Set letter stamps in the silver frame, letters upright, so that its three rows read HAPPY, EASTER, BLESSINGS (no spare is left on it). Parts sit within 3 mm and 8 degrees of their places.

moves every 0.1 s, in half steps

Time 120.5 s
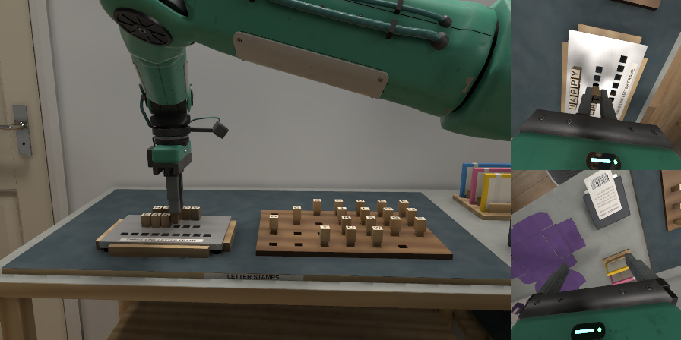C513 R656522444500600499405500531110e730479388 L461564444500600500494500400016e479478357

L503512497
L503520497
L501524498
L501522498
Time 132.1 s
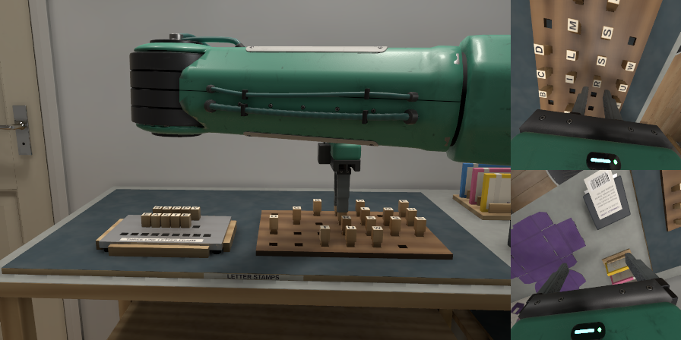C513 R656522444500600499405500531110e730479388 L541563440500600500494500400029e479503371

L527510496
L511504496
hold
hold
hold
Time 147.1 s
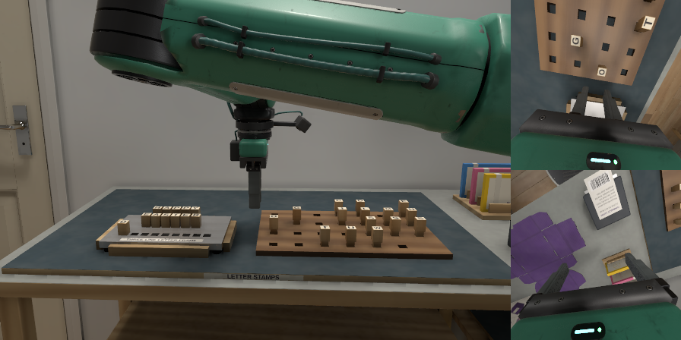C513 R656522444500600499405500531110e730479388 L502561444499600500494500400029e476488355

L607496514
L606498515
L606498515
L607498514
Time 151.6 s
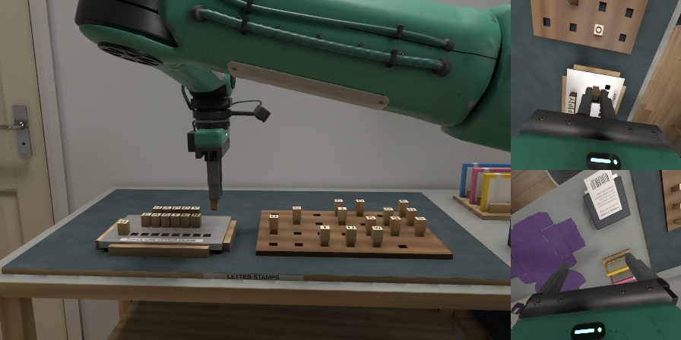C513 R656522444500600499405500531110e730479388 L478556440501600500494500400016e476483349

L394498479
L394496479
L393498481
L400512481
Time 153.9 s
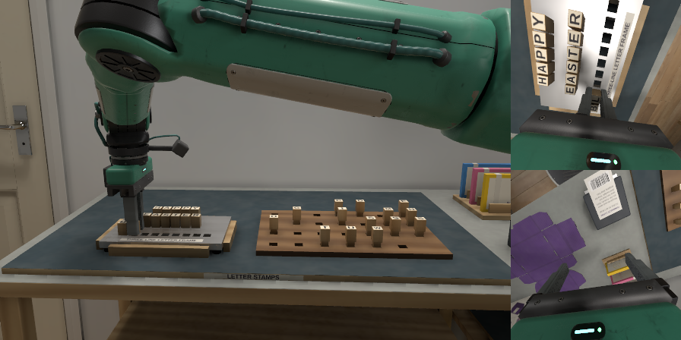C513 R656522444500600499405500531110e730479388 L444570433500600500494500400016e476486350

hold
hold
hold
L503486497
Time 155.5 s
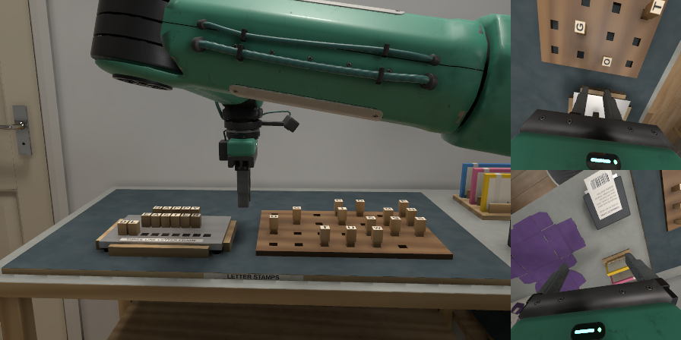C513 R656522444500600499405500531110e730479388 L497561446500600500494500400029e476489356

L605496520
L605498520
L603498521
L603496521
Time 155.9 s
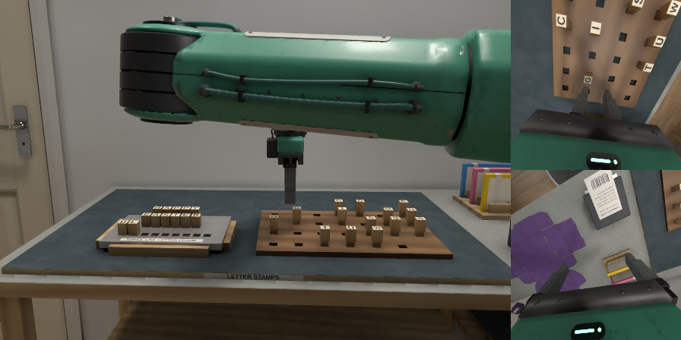C513 R656522444500600499405500531110e730479388 L520561451500600500494500400029e477499367

L603496521
L605498523
L605498523
L603496521e547562582
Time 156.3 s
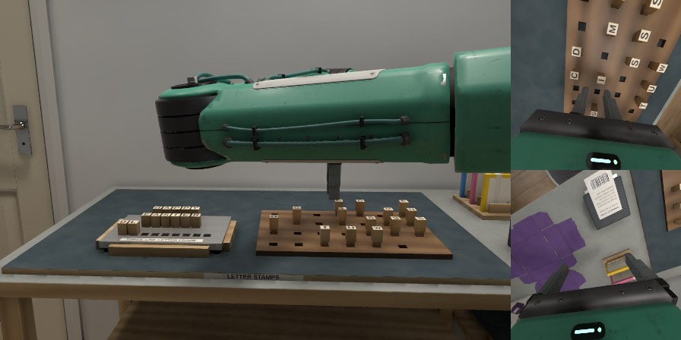C513 R656522444500600499405500531110e730479388 L542561457500600500494500400029e484515382

L603498521
L603496521
L605498520
L602498520
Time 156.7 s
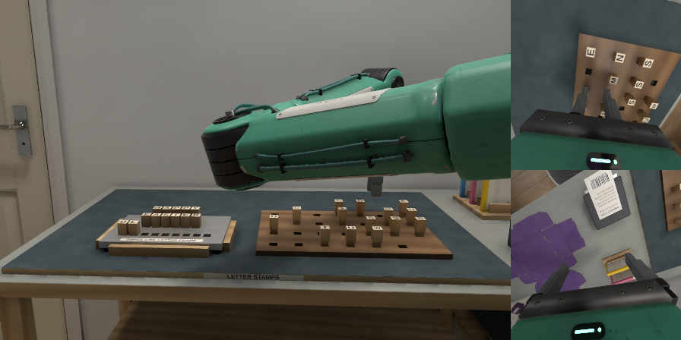C513 R656522444500600499405500531110e730479388 L564561462500600500494500400029e496526399

L596502521
L582508517
L554512510
L529510503
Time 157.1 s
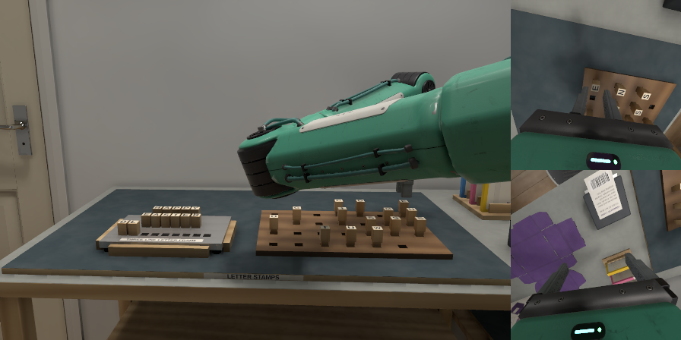C513 R657522444500600499405500531110e730479388 L579563466500600500494500400029e509532410

hold
hold
hold
L501498498
L501508498
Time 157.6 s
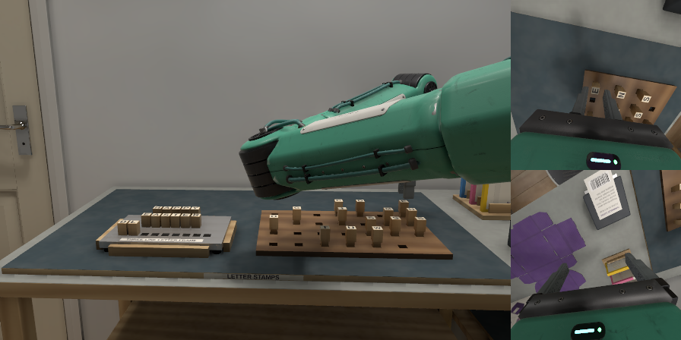C513 R656522444500600499405500531110e730479388 L580564466500600500494500400029e509533411

L501522498
L500530497
L501528498
L501520498
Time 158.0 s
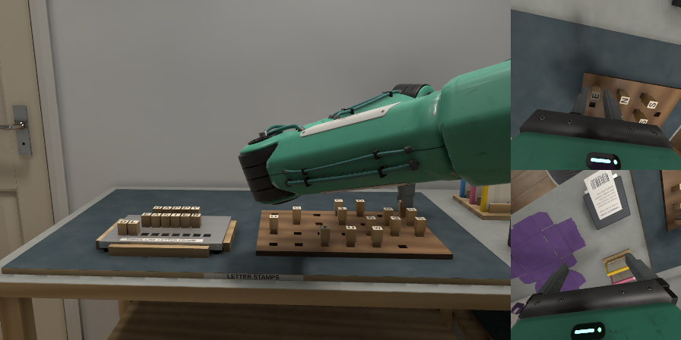C513 R656522444500600499405500531110e730479388 L580570466500600500494500400029e509535410

L501510498
L501502498
hold
L503498497500500500471
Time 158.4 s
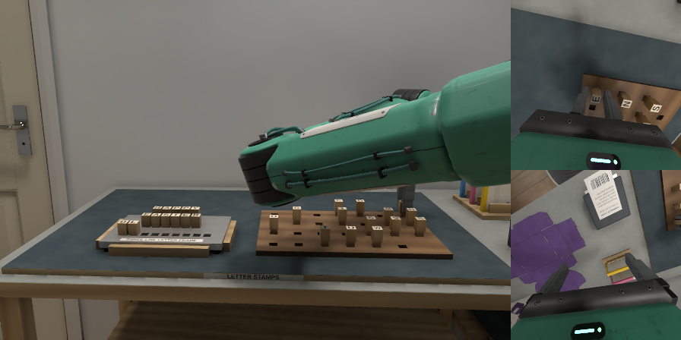C513 R656522444500600499405500531110e730479388 L580571466500600500494500400029e509535409

hold
hold
hold
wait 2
L500476497
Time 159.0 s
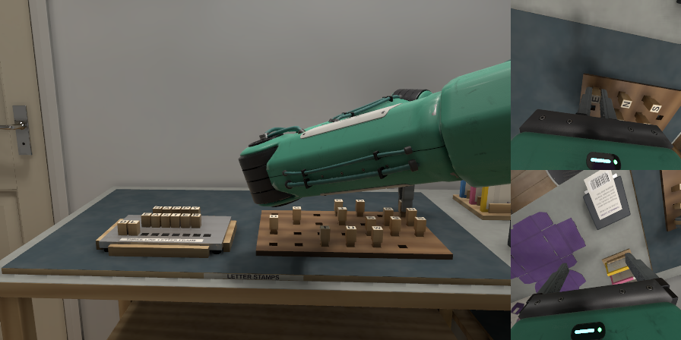C513 R656522444500600499405500531110e730479388 L580571466500600500494500400016e509536409

L495452496
L476432491
L453428485e467452487
L427446480e443442462
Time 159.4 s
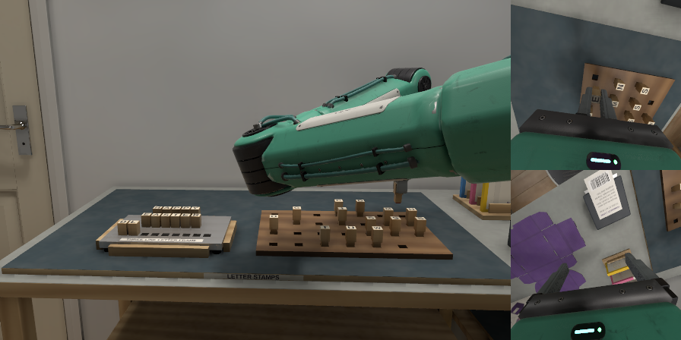C513 R657522444500600499405500531110e730479388 L575559465500600500494500400016e505529408

L406472473e432452441
L397490471e434458432
L397496471
L397498471
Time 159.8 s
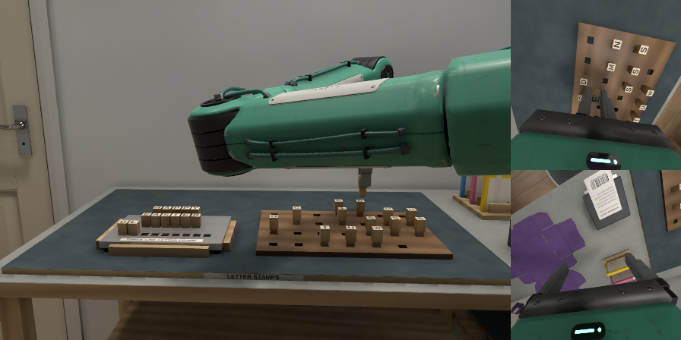C513 R656522444500600499405500531110e730479388 L553556459500600500494500400016e490519393

L397498471
L397498471
L396498473
L396498473
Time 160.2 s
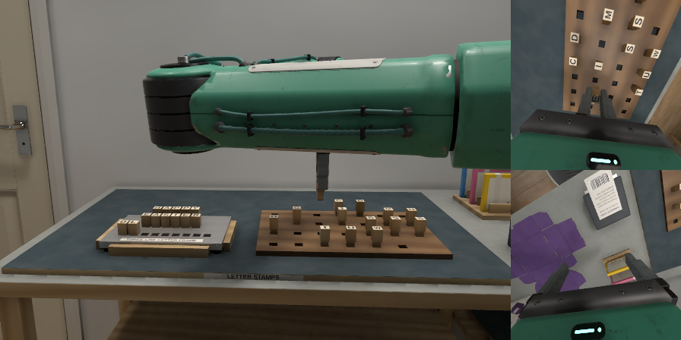C513 R656522444500600499405500531110e730479388 L530556454500600500494500400016e480507375

L397498471
L397496471
L398496474
L398498474
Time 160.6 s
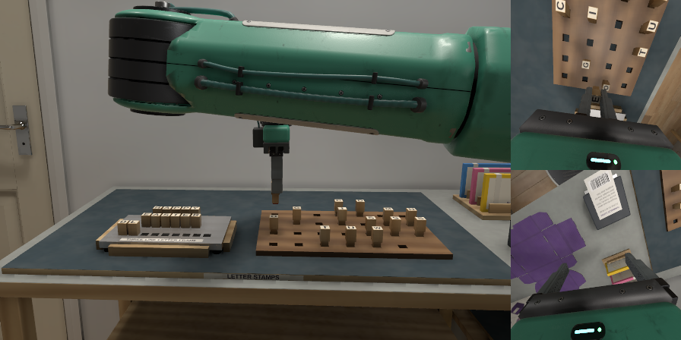C513 R656522444500600499405500531110e730479388 L508556448500600500494500400016e476495360

L396498473
L397498471
L397498471
L397498471
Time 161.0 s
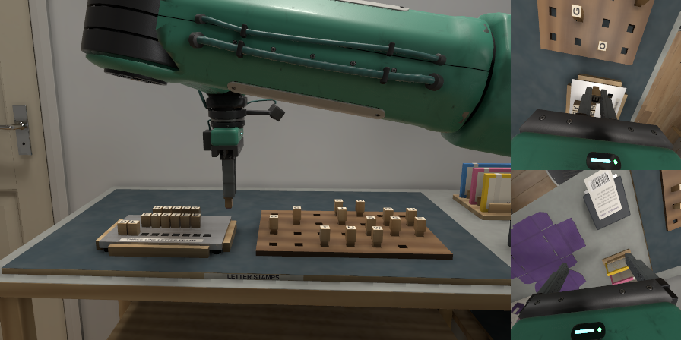C513 R656522444500600499405500531110e730479388 L485556442501600500494500400016e476487350

L396498473
L396498473
L399500473
L403510474
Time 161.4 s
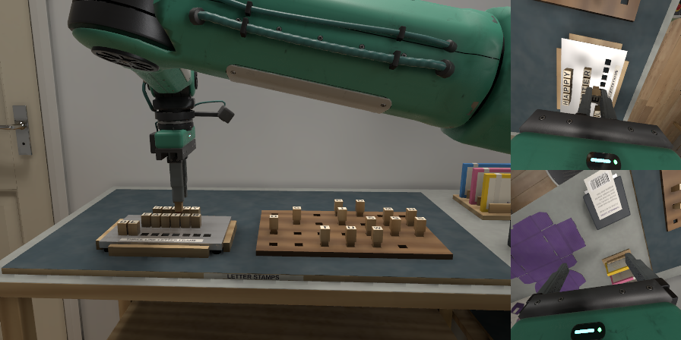C513 R656522444500600499405500531110e730479388 L462556437501600500494500400016e476484346

L416522477
L446530485
L476532491
L495518496
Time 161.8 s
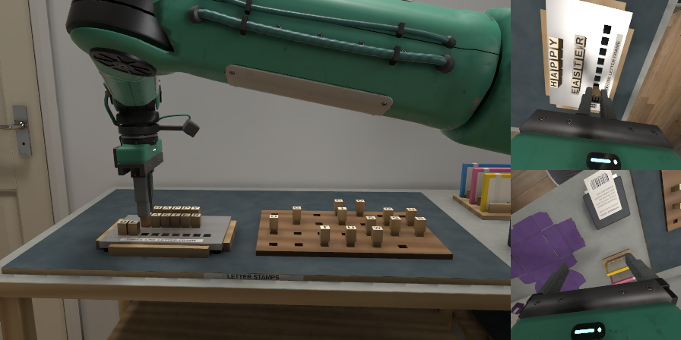C513 R656522444500600499405500531110e730479388 L449562433501600500494500400016e476485347

L501504498
hold
hold
L503506497
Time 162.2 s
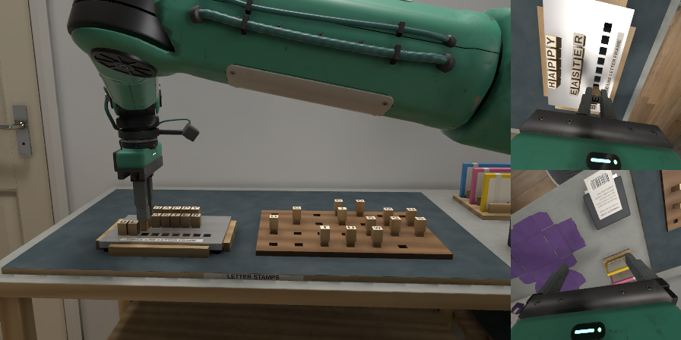C513 R656522444500600499405500531110e730479388 L449563433500600500494500400016e476485347

L503514497
L501520498
L500524497
L503522497
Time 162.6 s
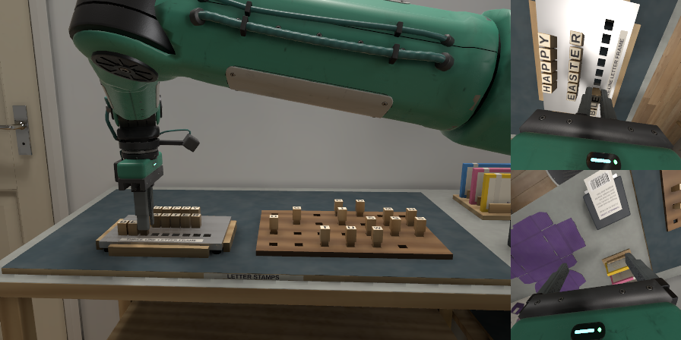C513 R656522444500600499405500531110e730479388 L449569433500600500494500400016e475486348

L503516497
L501508498
hold
hold
hold
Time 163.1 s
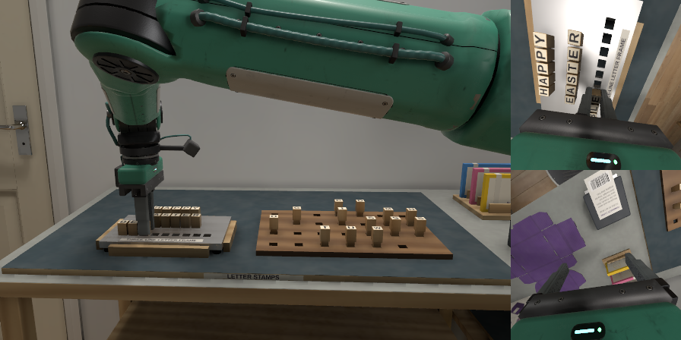C513 R656522444500600499405500531110e730479388 L449570433500600500494500400016e475487349

L501498498502500501513
hold
hold
hold
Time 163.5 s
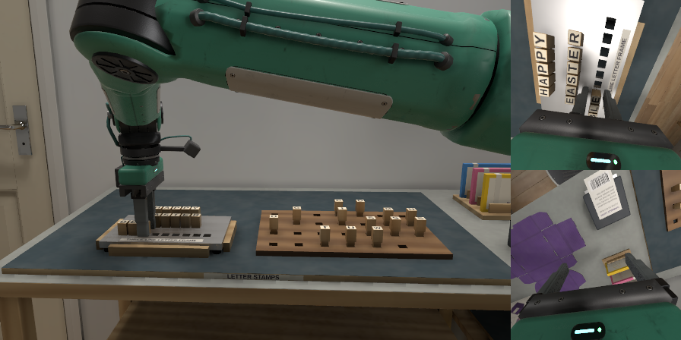C513 R656522444500600499405500531110e730479388 L449571433500600500494500400029e475487348

L501486496
L503466497e498504496
L524454499
L561456500
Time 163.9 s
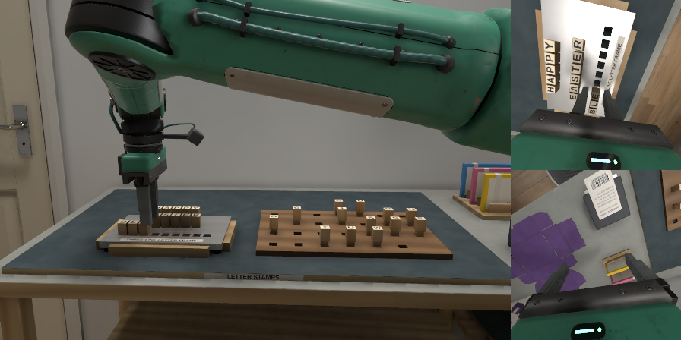C513 R656522444500600499405500531110e730479388 L453564433500600500494500400029e475486346

L593468503
L604482504
L608494502
L608498502
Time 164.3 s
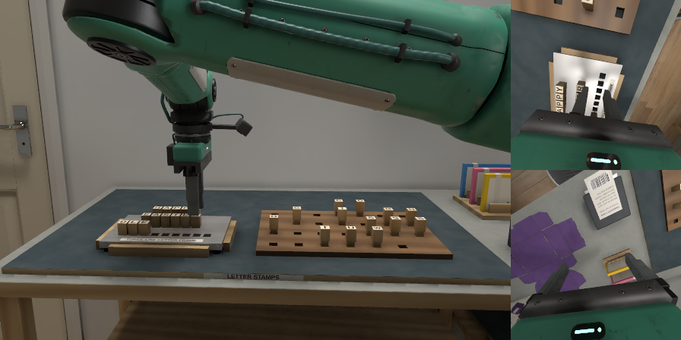C513 R657522444500600499405500531110e730479388 L475561435499600500494500400029e476483344

L608498502
L609498505500500497500
L607498504
L608498502e498528532
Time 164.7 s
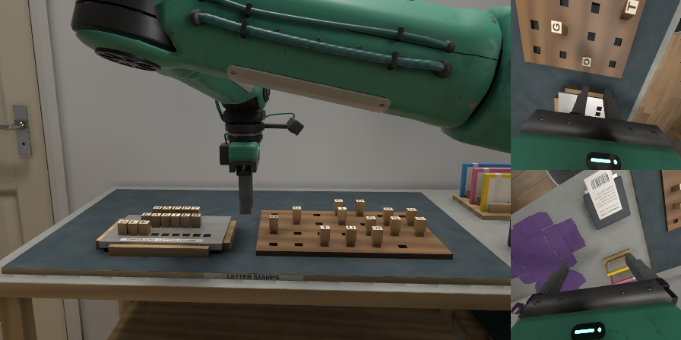C513 R656522444500600499405500531110e730479388 L498561436500600500494500400029e476484347

L608496502
L607496504
L607498504
L608498502
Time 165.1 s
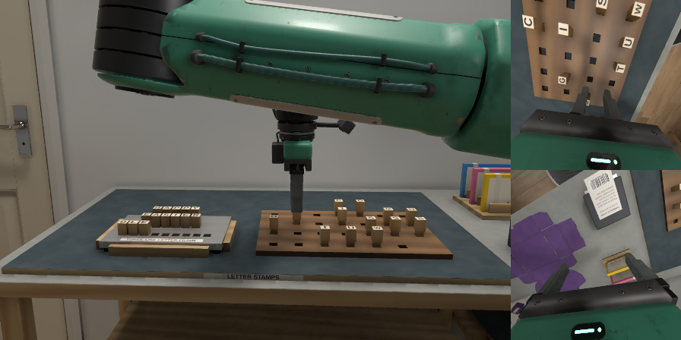C513 R656522444500600499405500531110e730479388 L522561438500600500494500400029e476491356

L607498504
L607498504
L606498503
L603500503
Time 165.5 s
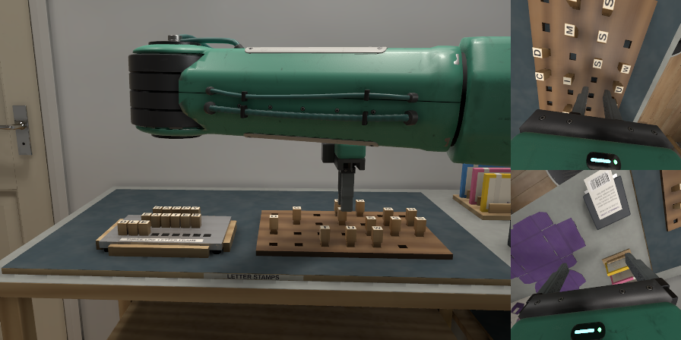C513 R656522444500600499405500531110e730479388 L544561439500600500494500400029e478504371

L584506503
L557512499
L530510498
hold
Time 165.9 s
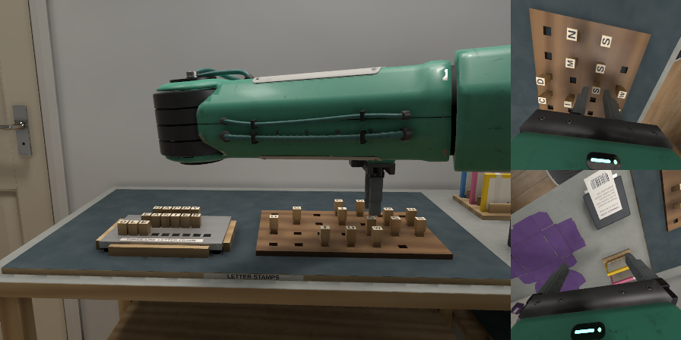C513 R656522444500600499405500531110e730479388 L555564440500600500494500400029e483513381

hold
L501498498
hold
L501506498
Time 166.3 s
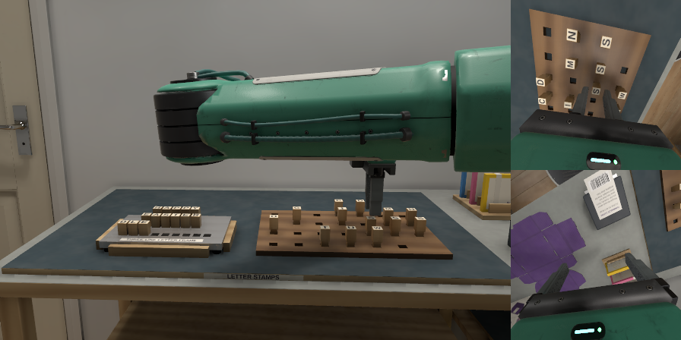C513 R656522444500600499405500531110e730479388 L555564440500600500494500400029e483513381

L500520497
L501530496
L501530496
L500522497
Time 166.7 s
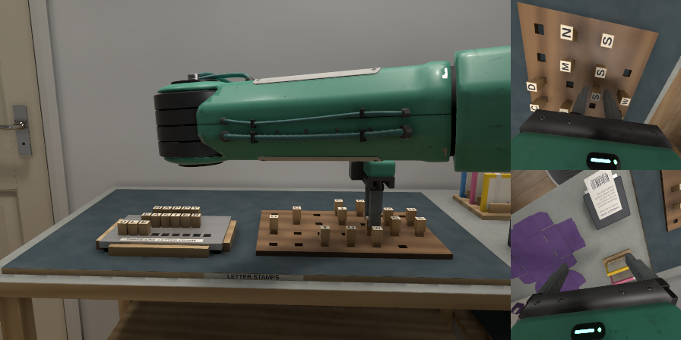C513 R656522444500600499405500531110e730479388 L555570440500600500494500400029e483514381

L501510498
L501502498500500500500
hold
hold
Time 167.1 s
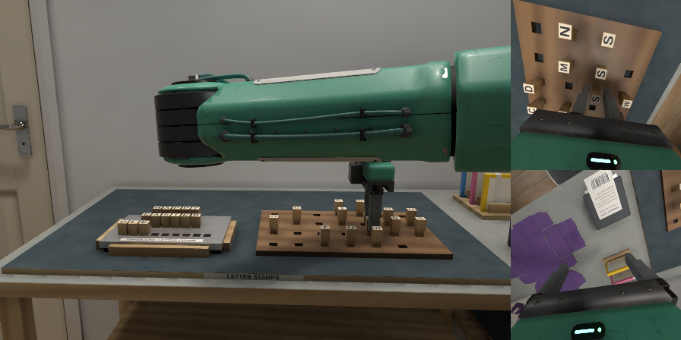C513 R656522444500600499405500531110e730479388 L555571440500600500494500400029e483514381

L501496498500500500471
hold
hold
hold
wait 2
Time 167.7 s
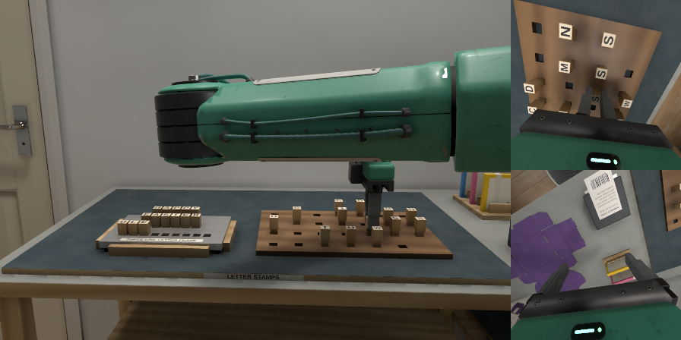C513 R656522444500600499405500531110e730479388 L555571440500600500494500400016e483514381

L501476496
L497452497
L475434496
L449430493
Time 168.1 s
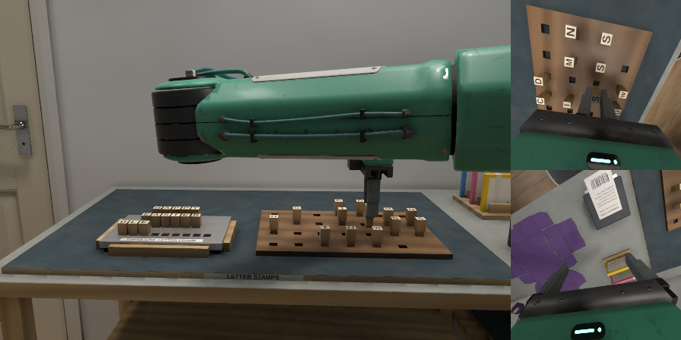C513 R656522444500600499405500531110e730479388 L553563440500600500494500400016e482512379

L421446493
L401472492
L392490491e480438425
L392498491
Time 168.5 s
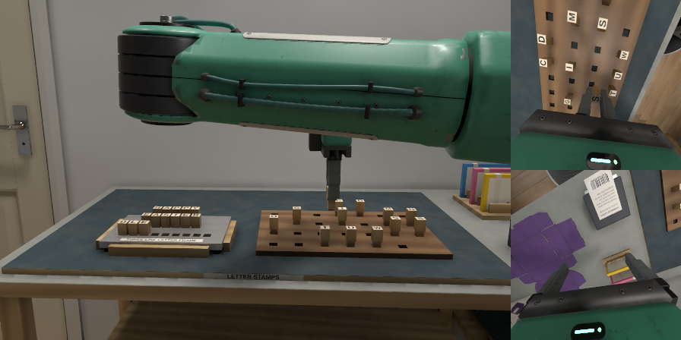C513 R656522444500600499405500531110e730479388 L533556438501600500494500400016e477498364

L394498492
L394498492
L391498492
L391498492
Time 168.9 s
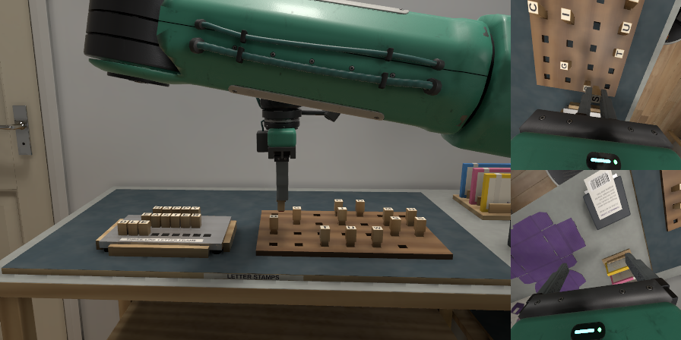C513 R656522444500600499405500531110e730479388 L509556437501600500494500400016e476487351

L392498491e499484466
L392498491
L393498493
L391498492500500503500
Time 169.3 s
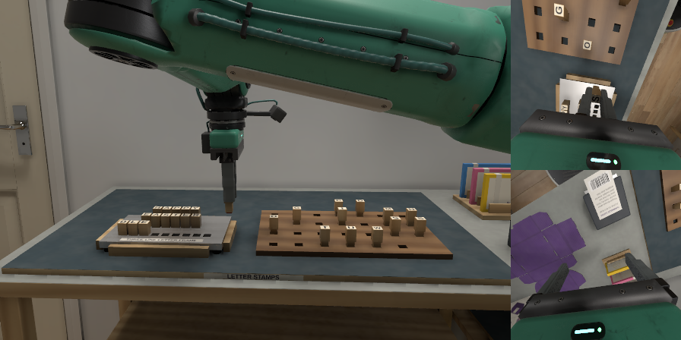C513 R656522444500600499405500531110e730479388 L485556435501600500494500400016e476484344

L392498491
L394500492
L399510491
L412524491
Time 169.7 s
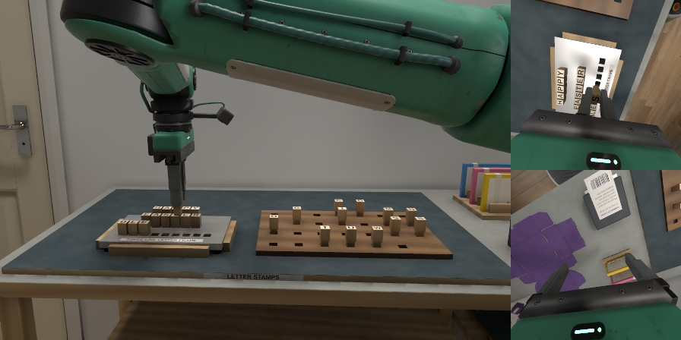C513 R656522444500600499405500531110e730479388 L462557433501600500494500400016e476483343

L443530495
L476532498
L494520498
hold
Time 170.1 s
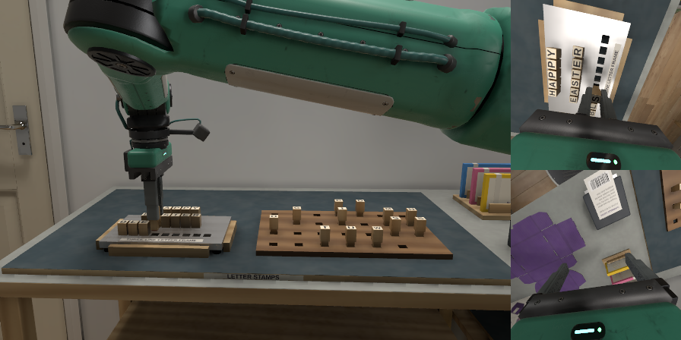C513 R656522444500600499405500531110e730479388 L454563433500600500494500400016e475485345

hold
L503496497
hold
hold
L503504497
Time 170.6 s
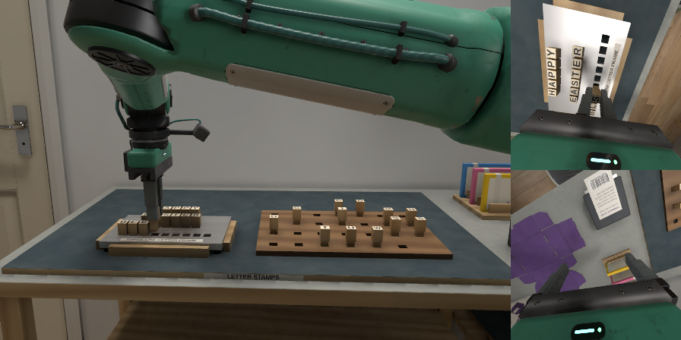C513 R656522444500600499405500531110e730479388 L454563433500600500494500400016e475485345

L503514497
L503522497
L501524498
L501520498
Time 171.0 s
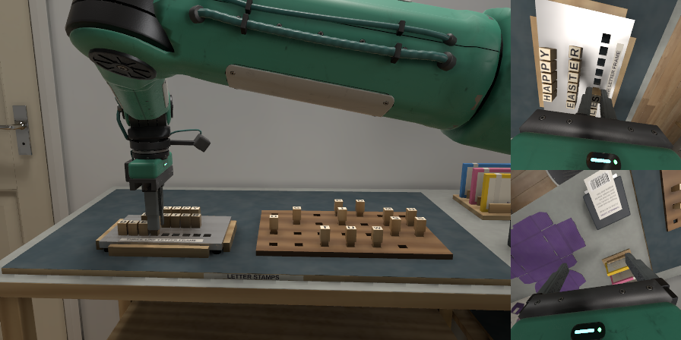C513 R656522444500600499405500531110e730479388 L454569433500600499494499400016e475486346

L501516498
L501508498
hold
hold
L503498497500500500513
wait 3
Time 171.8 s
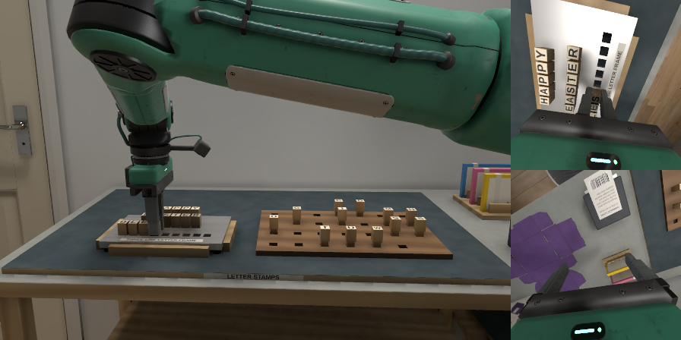C513 R656522444500600499405500531110e730479388 L454570433500600500494500400016e475486347

hold
L501498498
L501484498
L504462498
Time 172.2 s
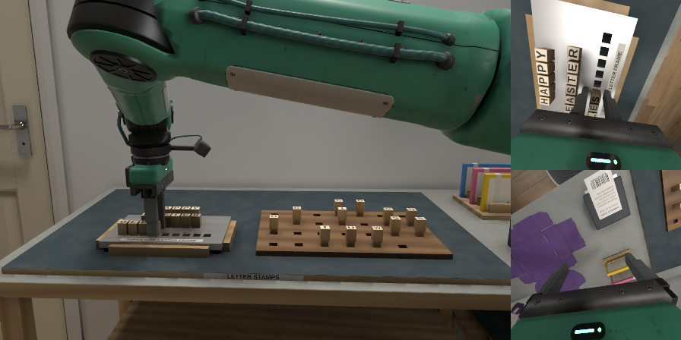C513 R656522444500600499405500531110e730479388 L454570433500600499494499400029e475486347

L528452500e500498487
L568458501
L598470502
L611486502
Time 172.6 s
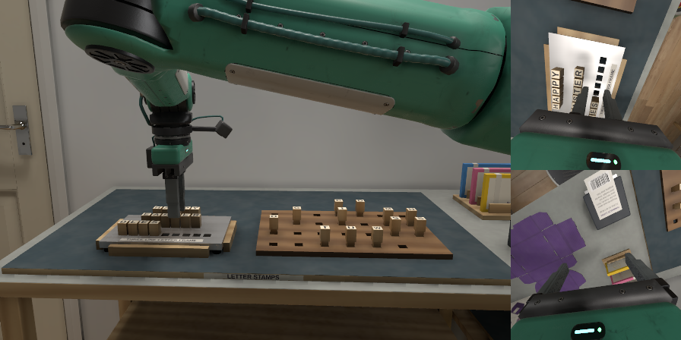C513 R656522444500600499405500531110e730479388 L466561434500600500494500400029e476484344

L614496502
L613498503
L613498503
L614498502
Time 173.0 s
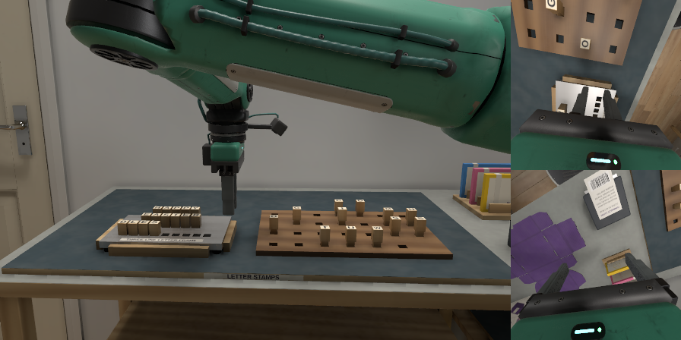C513 R656522444500600499405500531110e730479388 L491561435500600500494500400029e476484346

L614496502
L616496503e497532539
L613498503e498544547
L613498503
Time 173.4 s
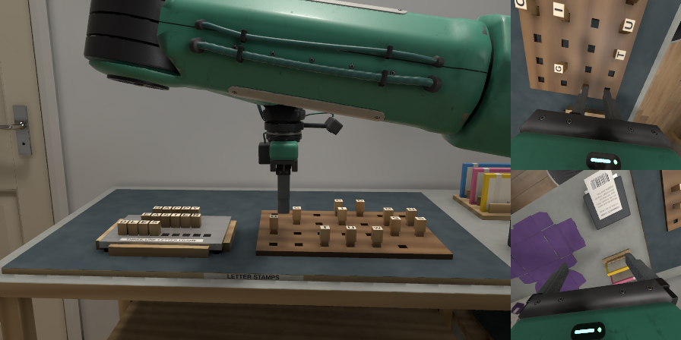C513 R656522444500600499405500531110e730479388 L515561436500600500494500400029e475490354

L613498503
L614498502
L614496502
L614496504
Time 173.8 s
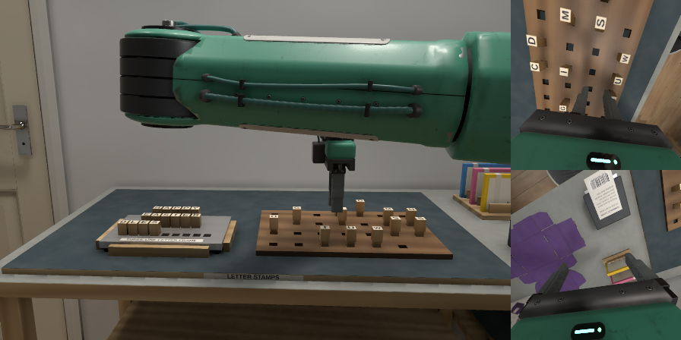C513 R656522444500600499405500531110e730479388 L540561438499600500494500400029e478502369

L612498505
L608502502
L591506501
L561512500
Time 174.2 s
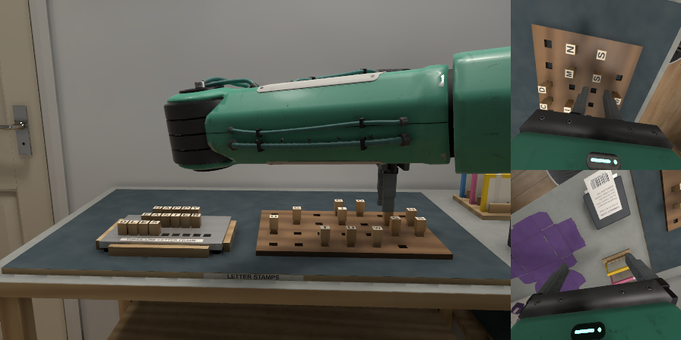C513 R656522444500600499405500531110e730479388 L563562439500600500494500400029e486517387

L532512498
L512504497
hold
hold
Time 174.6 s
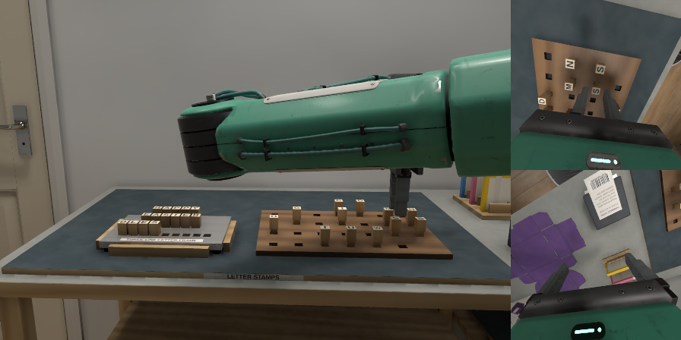C513 R656522444500600499405500531110e730479388 L567564439500600500494500400029e489520390

hold
L500514497
L500530497
L501532496
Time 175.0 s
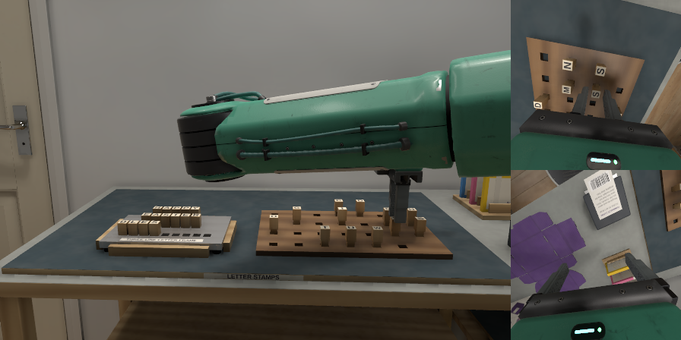C513 R656522444500600499405500531110e730479388 L567568439500600500494500400029e489521390

L501524498
L501516498
hold
L503500497
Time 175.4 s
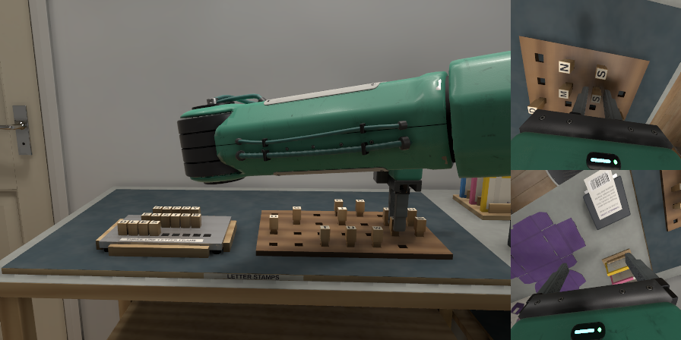C513 R656522444500600499405500531110e730479388 L567571439500600500494500400029e489522390

L503498497501500498471
hold
L500498497500500500500
hold
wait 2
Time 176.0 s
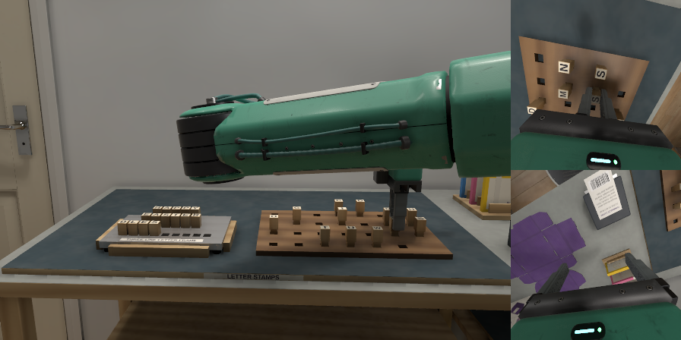C513 R656522444500600499405500531110e730479388 L567571439500600500494500400016e488522389

L501478498
L497454497
L478434495
L455428495
